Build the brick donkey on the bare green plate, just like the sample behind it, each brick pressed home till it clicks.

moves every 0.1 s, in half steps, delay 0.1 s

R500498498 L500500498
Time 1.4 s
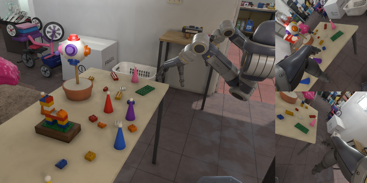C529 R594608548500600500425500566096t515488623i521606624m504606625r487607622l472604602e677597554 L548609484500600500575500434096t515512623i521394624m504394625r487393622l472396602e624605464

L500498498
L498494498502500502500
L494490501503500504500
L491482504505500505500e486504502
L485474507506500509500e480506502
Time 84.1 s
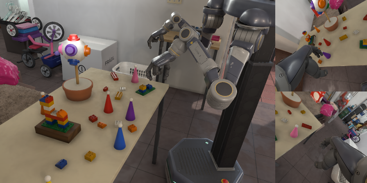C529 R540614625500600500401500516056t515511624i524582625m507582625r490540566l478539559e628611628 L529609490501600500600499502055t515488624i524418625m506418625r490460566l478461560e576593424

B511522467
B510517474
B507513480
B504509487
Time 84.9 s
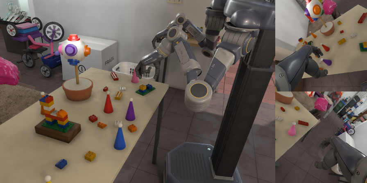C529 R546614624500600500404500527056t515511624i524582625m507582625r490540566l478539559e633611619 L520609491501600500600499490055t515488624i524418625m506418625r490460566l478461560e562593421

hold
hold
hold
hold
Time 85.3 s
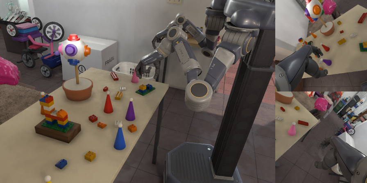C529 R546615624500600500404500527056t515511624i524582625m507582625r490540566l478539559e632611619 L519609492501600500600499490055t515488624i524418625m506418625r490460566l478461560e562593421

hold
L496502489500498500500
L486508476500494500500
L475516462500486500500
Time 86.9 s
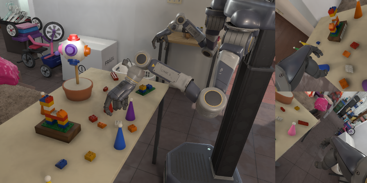C529 R546615624500600500404500527056t515511624i524582625m507582625r490540566l478539559e633611619 L484630439501600500580499560055t515488624i524418625m506418625r490460566l478461560e571596416

L447530420498466502500e470488512
L447530422500466502500e464486517
L448532424500468502500e459484520
L452534427498468502500e456482524
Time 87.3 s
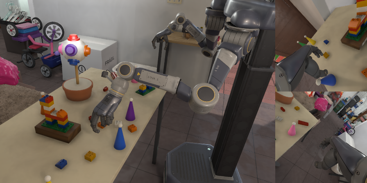C529 R546615624500600500404500527056t515511624i524582625m507582625r490540566l478539559e633611619 L472637422501600501561499579055t515488624i524418625m506418625r490460566l478461560e563593419

L458538436498470502500e454482528
L465538451498476502500
L476536466500482500500
L489528482
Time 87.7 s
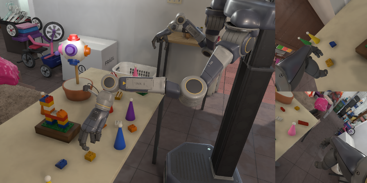C529 R546615624500600500404500527056t515511624i524582625m507582625r490540566l478539559e633611619 L463647410501600501545499589055t515488624i524418625m506418625r490460566l478461560e555590425

L497524496498498502500
L502518500
L502510502
L502504502
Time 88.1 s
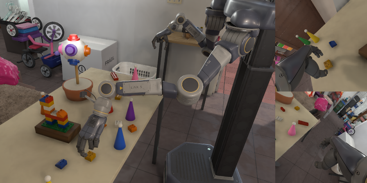C529 R546614624500600500404500527056t515511624i524582625m507582625r490540566l478539559e633611619 L463650409500600500544500590055t515488624i524418625m506418625r490460566l478461560e554591427

hold
hold
hold
L500520500t500494500i500505500m500505500
L500538502
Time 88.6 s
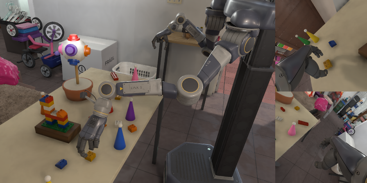C529 R546614624500600500404500527056t515511624i524582625m507582625r490540566l478539559e633611619 L463651410500600500545500590055t515488624i524418625m506418625r490460566l478461560e554591428

L500540502i500505500
L502532500t500496500i500505500m501504500
L502518500t500497500i500505500m501504500
L502508500t500497500i500505500m500504500
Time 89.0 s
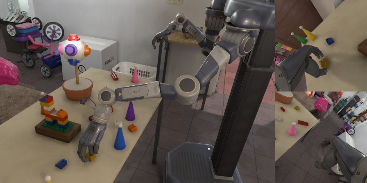C529 R546615624500600500404500527056t515511624i524582625m507582625r490540566l478539559e633611619 L463660410500600500544500590043t515482624i524425625m506424625r490460566l478461560e553593431

Lt500496500i500505500m500504500
Li500505500m500504500
Lt500496500i500505500m500504500
Lt500496500i500505500m500504500
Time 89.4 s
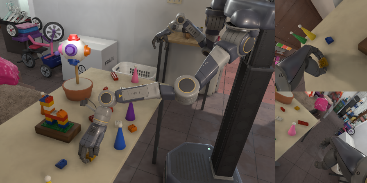C529 R546615624500600500404500527056t515511624i524582625m507582625r490540566l478539559e633611619 L463660410500600500545500590033t515478624i524431625m506429625r490460566l478461560e553593431

Lt500496500i500505500m500504500
Lt500501500i500501500m500504500
Lm500504501
Lt501491498i499505498m500502499l501500499
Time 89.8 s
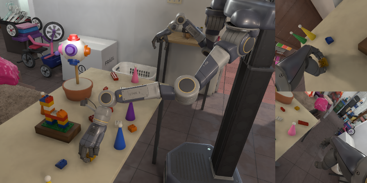C529 R546615624500600500404500527056t515511624i524582625m507582625r490540566l478539559e633611619 L463660410500600500545500590030t515478625i524433626m506433625r490460566l478461560e553593431

Lt501481496i499509498m500504498r500500497l501500497
Lt502475493i498511497m499507496
L502496502t502478494i498511497m499508497r500500497
L502486500t503479494i498513496m499510496r500500497l501500497
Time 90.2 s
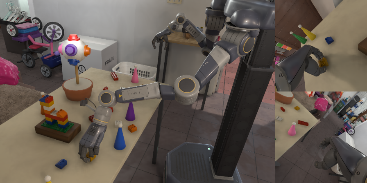C529 R546615624500600500404500527056t515511624i524582625m507582625r490540566l478539559e633611619 L463660410500600500545500590026t515475624i524434626m506433625r490460563l479461557e553593431

L502470500
L503448504500504500500r500500497
L506432511500508500500m500509497r500499497l500500498e511486472
L510424535500518500500e520488466
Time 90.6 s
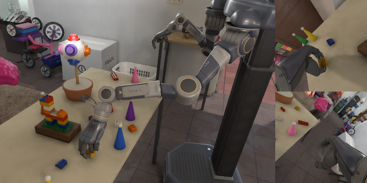C529 R546615624500600500404500527056t515511624i524582625m507582625r490540566l478539559e633611619 L463650411500600500547500588026t515475624i523434625m506433625r490460560l479461554e555592426

L516426558500528500500
L522442579502532500500t502479494r500499498l500499498
L525464595502532500500
L527484603500532498500e512514500
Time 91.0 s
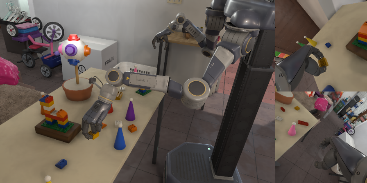C529 R546614624500600500404500527056t515511624i524582625m507582625r490540566l478539559e633611619 L467638425499600500564500577026t515475624i524434625m506433625r490459558l479460552e560593422

L527496603500532498500r499499499l500499499e507514505
L527502603502532500500e506516509
L527502605502532500500e502514512
L529504605500532500500e497512515
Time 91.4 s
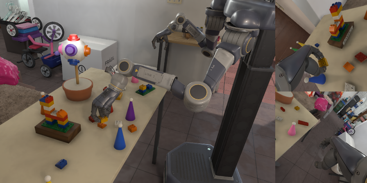C529 R546614624500600500404500527056t515511624i524582625m507582625r490540566l478539559e633611619 L473637451500600500582500557026t515475624i524434625m506433625r490458557l478459551e562596423

L528504603500532500500e495512517
L530502600500530500500e493510518
L534502602502530500500e489508518
L536502599502532500500e489508520
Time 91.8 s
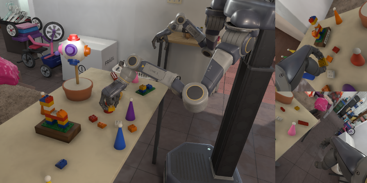C529 R546615624500600500404500527056t515511624i524582625m507582625r490540566l478539559e633611619 L479638471500600500592501539026t515475624i524434625m506433625r490458557l478459551e560599427

L538504599500532500500e488506523
L540502599500532500500e486504525
L542502598502532500500e484504525
L546502595502532500500e483504527
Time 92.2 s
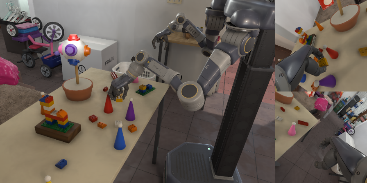C529 R546615624500600500404500527056t515511624i524582625m507582625r490540566l478539559e633611619 L488639496500600500599500512026t515475624i524434625m506433625r490458557l478459551e557600433

L547504595500532500500e481504530
L549502593500532500500e482502534
L551502592500532500500e482502536
L555502592502532500500e480500538
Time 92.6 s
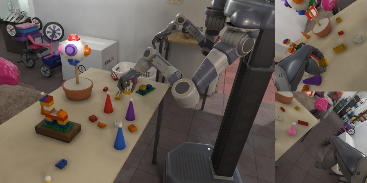C529 R546615624500600500404500527056t515511624i524582625m507582625r490540566l478539559e633611619 L498640514500600500599500490026t515475624i524434625m506433625r490458557l478459551e553600440

L557504589502532500500e481500540
L554502588500530500500e479498544
L555502590500530500500e478496549
L557504589502532500500e481496550
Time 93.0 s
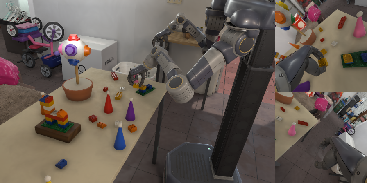C529 R546615624500600500404500527056t515511624i524582625m507582625r490540566l478539559e633611619 L510640535500600499594500466026t515475624i524434625m506433625r490458557l478459551e548600450

L556506587502532500500e483496554
L551510582500530500500e485496553
L548514575500528500500e489496551
L539520560502522500500e497500541
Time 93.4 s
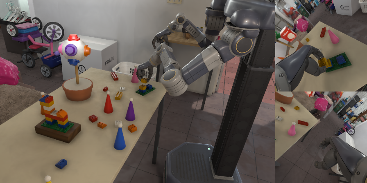C529 R546615624500600500404500527056t515511624i524582625m507582625r490540566l478539559e633611619 L522643554500600499584500445026t515475624i524434625m506433625r490458557l478459551e545599462

L528526544502516500500e501504528
L516528523502510500500
L507524507
L504516497
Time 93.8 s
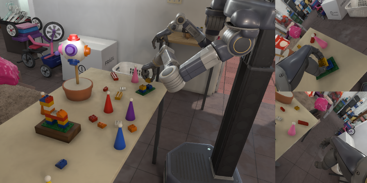C529 R546615624500600500404500527056t515511624i524582625m507582625r490540566l478539559e632611619 L527648563500600500577499436026t515475624i524434625m506433625r490458557l478459551e546600466

L502510498
L502506498
hold
hold
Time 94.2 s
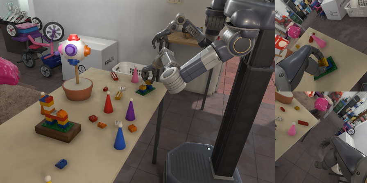C529 R546615624500600500404500527056t515511624i524582625m507582625r490540566l478539559e632611619 L527651562501600500577500437026t515475624i524434625m506433625r490458557l478459551e547601466

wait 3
L500498498
L499498496
hold
hold
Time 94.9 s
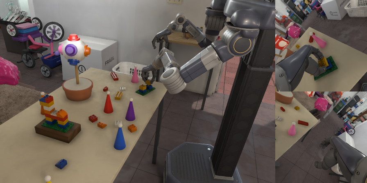C529 R546615624500600500404500527056t515511624i524582625m507582625r490540566l478539559e632611619 L527651562500600500577500437026t515475624i524434625m506433625r490458557l478459551e547601466

hold
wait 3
L504504499502498502500
L506508499504496499500
L506508499504496499500
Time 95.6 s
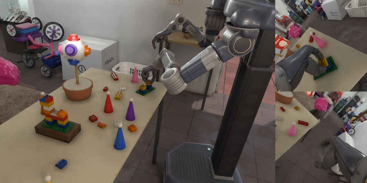C529 R546615624500600500404500527056t515511624i524582625m507582625r490540566l478539559e632611619 L527652562501600501578500438026t515475624i524434625m506433625r490458557l478459551e548602465

L502506498
L502504498
L500502498
L502502498
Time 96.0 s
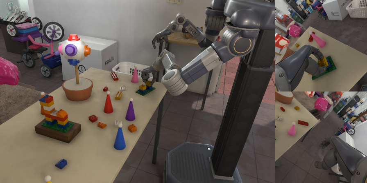C529 R546615624500600500404500527056t515511624i524582625m507582625r490540566l478539559e632611619 L527653562500600502579501438026t515475624i524434625m506433625r490458557l478459551e548603465

L504500497
L504500499
L500500502
L500504500
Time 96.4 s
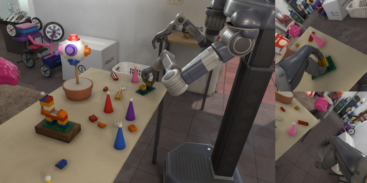C529 R546615624500600500404500527056t515511624i524582625m507582625r490540566l478539559e632611619 L527653563500600502579501438026t515475624i524434625m506433625r490458557l478459551e548603466

L502510498
L501514496
L501518496
hold
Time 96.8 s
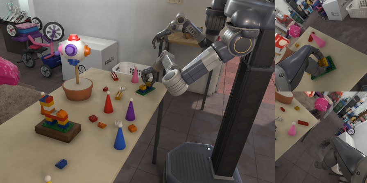C529 R546615624500600500404500527056t515511624i524582625m507582625r490540566l478539559e632611619 L527654563500600503579502438026t515475624i523434625m506434625r490458557l478459551e549604465

hold
L501506496t502484496i499509498m500507498r500499499l500499500
L503500495t501494499i500503499m500502499r500500499l500499500
L503500495t500501500i500499500m500499500r500501500l500501500
L502498498t500502500i500498500m500498500r500500501l500501500
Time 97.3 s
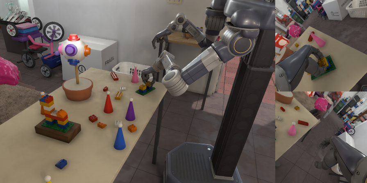C529 R546615624500600500404500527056t515511624i524582625m507582625r490540566l478539559e632611619 L527654563500600502579501438028t515476624i524433625m506433625r490458556l478458551e549604465

L502498498t500503500i500497500m500497500
R502498498 L502496498t500504500i500496500m500496500
R491502494500498500500 L502486498t500511500i500487500m500488500r500501504l501500503e492490499
R476508488500496500500 L501472494i500487500m500488500r500501504l501501503
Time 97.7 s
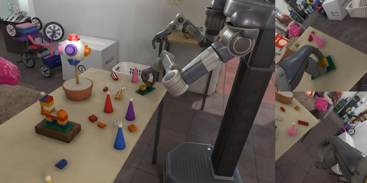C529 R544615624500600500403500526056t515511624i524582625m507582625r490540566l478539559e632611619 L527652562500600502579501438044t515484624i524424626m507424625r490458559l478459552e548603465

R456514481500490500500 L498460478500498500500l501501506
R439520476500486500500 L495450460500494500500r500500502l500500504
R421526469500482500500 L491450437500488500500r500500502l500500503e499492451
R410530465500478502500 L487456415500486498500m500500501r500500502l500500502e506494434
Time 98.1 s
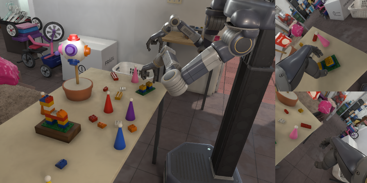C529 R531620619501600500401501516056t515511624i524582625m507582625r490540566l478539559e622609623 L526643554500600503582501442056t515489624i524418625m507418625r490458562l478460557e547601458

R406532464500478502500 L485466403500484498500r500500502e517498426
R406532464500478502500 L484472401500484500500r500500502e525500424
R407530466500478502500 L484476401498484500500r500500502l501500501e531498425
R407532466500478502500 L484478401498484500500e536496429
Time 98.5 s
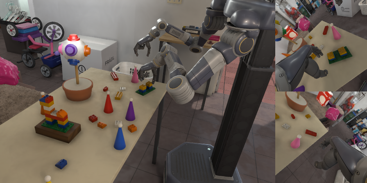C529 R510627612501600500400501499056t515511624i524582625m507582625r490540566l478539559e606606627 L522637533500600503588501453056t515489624i524418625m507418626r490459564l478460558e553601441

R405532466500478502500 L486478401498484498500r500501501e540496430
R405532466500478502500 L488478399498484498500r500501501l500501501e543494431
R405532466500478502500 L490478398500484500500e547490433
R409534466500478502500 L492478400500484500500e553488436
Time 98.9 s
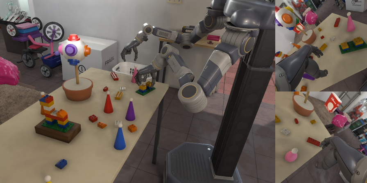C529 R489635605501600500402501482056t515511624i524582625m507582625r490540566l478539559e588600626 L519632511500600502593501464056t515489624i524418625m507418626r490459565l478461560e563600425

R415536468501480504500 L497478401498484500500e557486441
R422538473501482504500 L500478400498484500500e561484444
R439538478500484502500 L506478399498484498500e567486445
R459538485498488502500 L509478401500484498500e571484453
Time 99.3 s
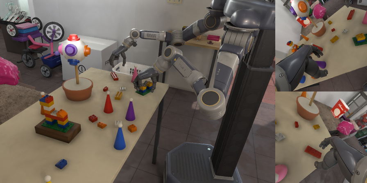C529 R471644598501600500405501468056t515511624i524582625m507582625r490540566l478539559e572595619 L518627488500600502597500476056t515489624i524418625m507418626r490460566l478461560e578597412

R479534494498494502500 L513478400500484500500e577482456
R494526499500498502500 L517478401498484500500e581480463
R500516500 L519478401498484500500e582480471
R502510500 L521478403498484500500e583480477
